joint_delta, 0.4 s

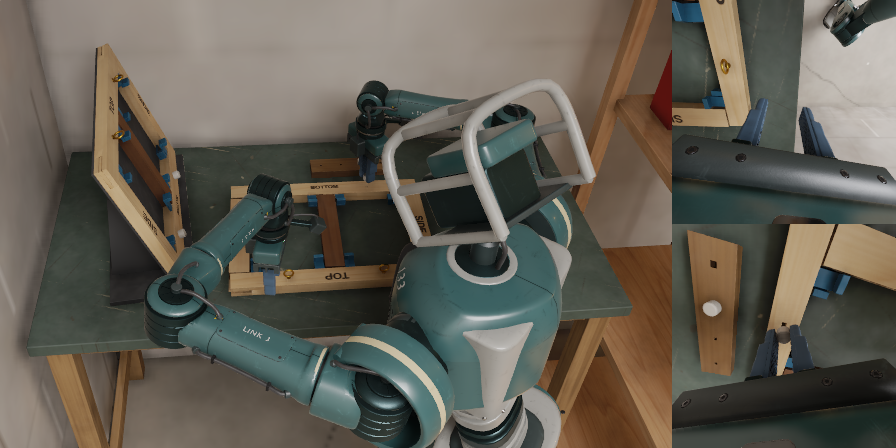R joints 79 66 -80 84 -94 89 129, 483 -429 61, -1 0 -100, -94 35 1, 16. L joints 98 17 -94 99 -83 87 -70, 414 10 117, -1 0 -100, -49 87 1, 40. Torso joints 385. Base. Camera -212 761 1149, 40 -62 -67, -82 -57 4

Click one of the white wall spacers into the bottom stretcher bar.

R487499497498496484501484 L500500500501500500500500 B500500500
